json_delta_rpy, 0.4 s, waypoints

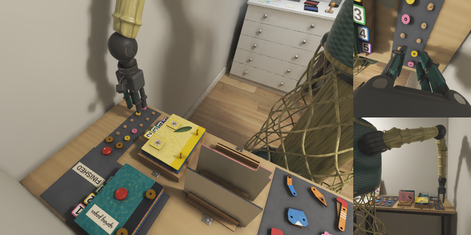R 734 -335 874, -4 4 -100, 56 -83 -6, 34. Base. Camera 834 220 1375, -31 -62 -72, -91 42 3

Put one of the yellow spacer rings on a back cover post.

{"arm": {"position": {"x": 1.3, "y": -6.3, "z": -0.4}, "rotation": {"roll": -2.3, "pitch": -2.4, "yaw": -0.5}}, "base": {"forward": 0.3, "left": 0.0, "turn_left": 0.0}}
